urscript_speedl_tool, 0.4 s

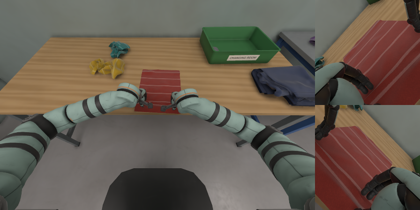R 78 500 327, -6 100 1, 1 -1 100, 25, tips 13 21 104, 18 57 105, 4 60 105. L -71 500 345, 5 100 -1, -13 0 -99, 27, tips 13 -20 104, 18 -59 105, 4 -61 105. Base. Head 0 48. Camera 534, 0 84 55, 100 0 0

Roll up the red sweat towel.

speedl(in_tool([-0.001, 0.000, 0.016, 0.00, 0.00, 0.00]), a=5) # right
rq_move(177) # right
set_thumb([-0.004, -0.023, 0.006]) # right
set_index([0.000, 0.016, 0.004]) # right
set_middle([0.000, 0.000, 0.004]) # right
speedl(in_tool([-0.002, 0.000, 0.017, 0.00, 0.00, 0.00]), a=5) # left
rq_move(162) # left
set_thumb([-0.004, 0.028, 0.006]) # left
set_index([0.000, -0.018, 0.005]) # left
set_middle([0.000, -0.003, 0.004]) # left
set_base([0.000, 0.000, 0.000])
set_head([0.00, 0.00])
